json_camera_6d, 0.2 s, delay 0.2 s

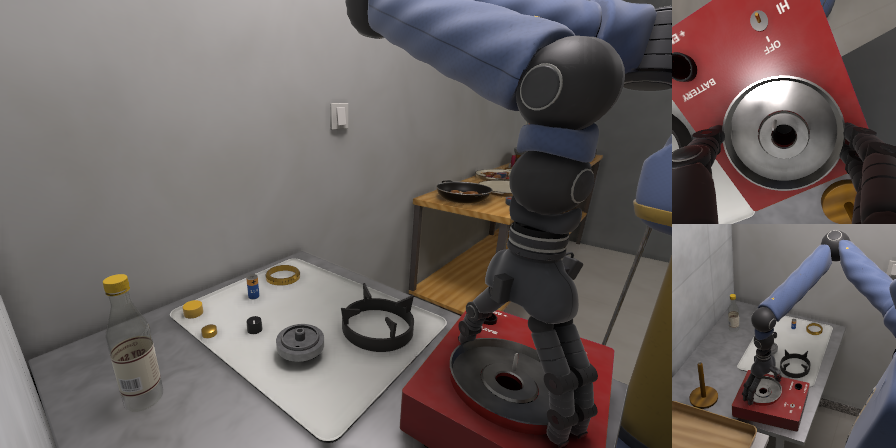R 235 199 472, 1 94 34, 34 31 -88, 148, tips 0 -87 178, 15 83 179, -15 84 178. Base. Camera 446, -1 -94 -33
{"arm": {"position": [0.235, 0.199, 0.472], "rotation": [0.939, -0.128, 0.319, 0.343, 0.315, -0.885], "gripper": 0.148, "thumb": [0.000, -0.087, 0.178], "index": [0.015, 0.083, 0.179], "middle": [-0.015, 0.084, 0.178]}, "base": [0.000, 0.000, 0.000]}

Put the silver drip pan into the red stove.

{"arm": {"position": [0.235, 0.195, 0.471], "rotation": [0.939, -0.127, 0.319, 0.344, 0.318, -0.884], "gripper": 0.152, "thumb": [0.000, -0.091, 0.177], "index": [0.015, 0.087, 0.179], "middle": [-0.015, 0.088, 0.178]}, "base": [0.000, 0.000, 0.000]}
